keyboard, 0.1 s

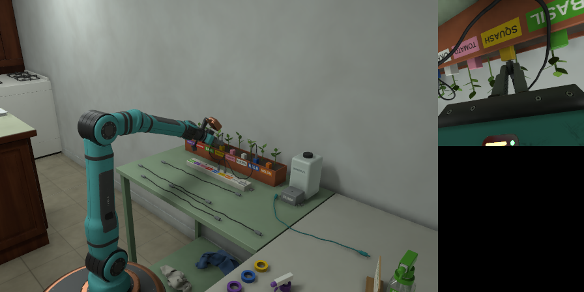R 18 687 1764, 75 47 46, -52 -1 86, 12. Base. Camera 816, 0 37 93, 100 -1 0

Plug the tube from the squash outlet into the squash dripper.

> f1 x12
